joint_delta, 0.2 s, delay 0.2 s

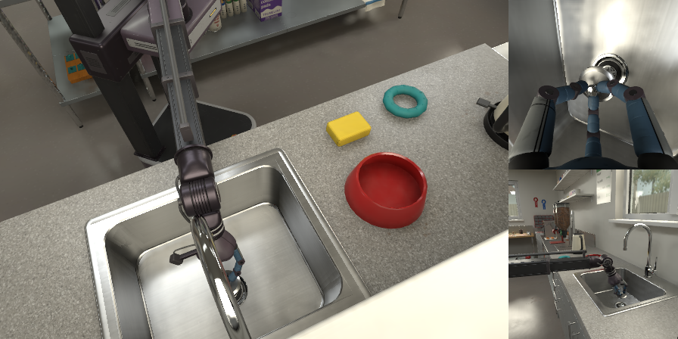R joints 54 200 200 0 -65 -160, 602 -766 95, 25 -34 -91, -22 89 -40, 16, tips 0 -18 146, 14 8 146, -12 7 146. Torso joints 578. Camera 799 -944 917, -25 50 -83, 93 37 -6

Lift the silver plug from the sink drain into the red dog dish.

R500500500500500500486t500512494i483490490m516490490 T548
